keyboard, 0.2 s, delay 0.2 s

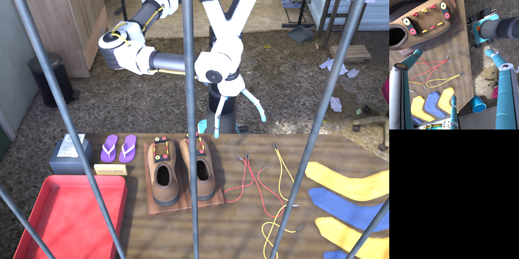R 123 823 848, 15 98 12, 68 -19 71, 175, tips 0 -96 200, 83 48 200, -83 48 200. Base. Camera 1835, -1 72 69, 100 2 0

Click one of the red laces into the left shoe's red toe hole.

> d7 f2 s2 k2 q2 j2
